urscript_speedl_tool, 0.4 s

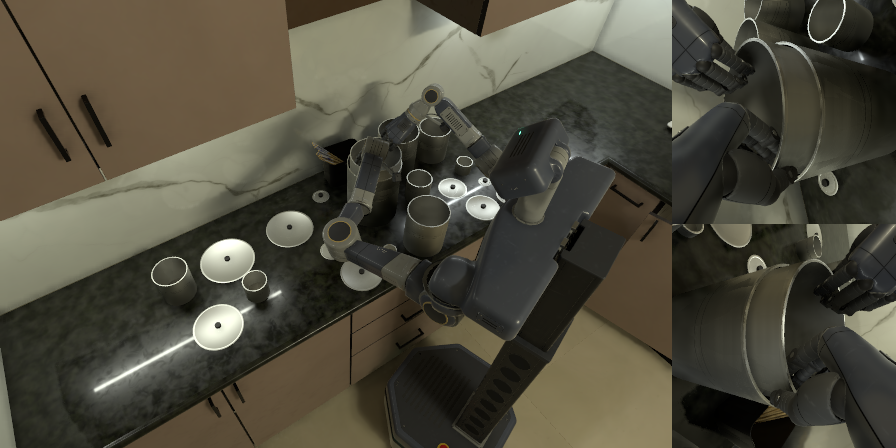R 177 1054 1251, -28 87 41, -66 14 -74, 0, tips 15 43 124, 22 56 126, 4 57 126, -13 58 122, -27 51 109. L 72 1053 1109, -47 87 17, -55 -14 -82, 0, tips 15 -44 123, 20 -56 126, 4 -55 125, -13 -57 122, -28 -50 109. Base. Camera 1321, -1 77 64, 100 2 0

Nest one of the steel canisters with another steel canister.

speedl(in_tool([0.002, -0.016, 0.006, 0.00, 0.00, -0.02]), a=5) # right
rq_move(254) # right
set_thumb([-0.005, -0.059, 0.039]) # right
set_index([0.005, 0.039, 0.021]) # right
set_middle([-0.003, 0.026, 0.017]) # right
set_ring([-0.001, 0.016, 0.006]) # right
set_little([0.000, 0.000, 0.000]) # right
speedl(in_tool([-0.001, 0.015, 0.007, 0.00, 0.00, 0.00]), a=5) # left
rq_move(254) # left
set_thumb([-0.008, 0.058, 0.040]) # left
set_index([0.002, -0.043, 0.023]) # left
set_middle([-0.002, -0.021, 0.011]) # left
set_ring([-0.002, -0.012, 0.004]) # left
set_little([0.000, 0.000, 0.000]) # left
set_base([0.000, 0.000, 0.000])
